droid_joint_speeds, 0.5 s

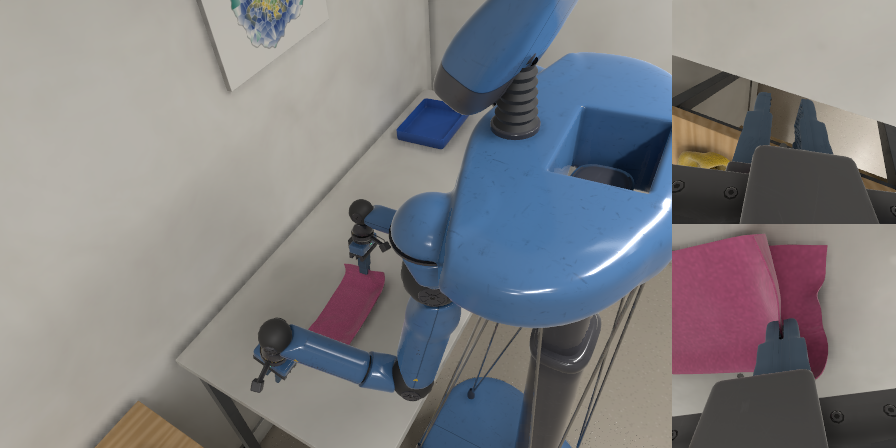R joints -8 12 89 9 -100 7, 502 -117 856, -1 16 -99, 6 -99 -16, 2. L joints 23 3 118 7 -104 -111, 470 354 962, 31 0 -95, -95 0 -31, 23. Torso joints 738. Base. Camera -194 735 2086, 50 -54 -68, -82 -55 -16

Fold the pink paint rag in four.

[-0.07, 0.03, 0.18, 0.12, -0.16, 0.15, 1.00, 0.00, 0.00, 0.00, 0.00, 0.00, 0.00, 0.76, 0.000, 0.000, 0.000, 0.000]
